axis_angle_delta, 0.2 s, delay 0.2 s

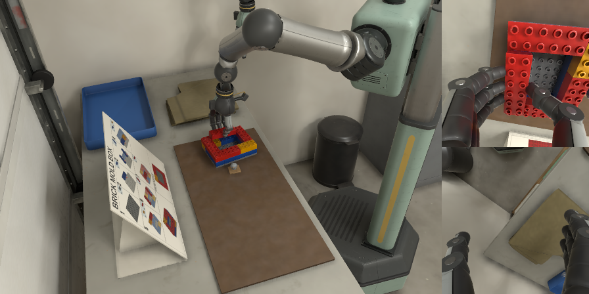R 560 23 233, 0 0 -100, 0 100 0, 126, tips 0 -75 145, 23 74 147, 0 74 147, -23 74 147. L 479 368 73, 8 6 -100, -83 55 -3, 25, tips 0 23 144, 23 -20 147, 0 -20 147, -23 -20 147. Base. Camera -160 1326 938, 43 -64 -64, -85 -52 -6

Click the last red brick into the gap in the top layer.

right position: 0.0 0.0 0.0
left position: 0.0 0.1 -0.9; rotation: -0.85 0.53 0.00 5.4; gripper: 1.0; thumb: 0.0 -3.3 -1.7; index: 0.0 2.0 -0.7; middle: 0.0 1.8 -0.7; ring: 0.0 1.9 -0.7
base: 0.0 0.0 0.0
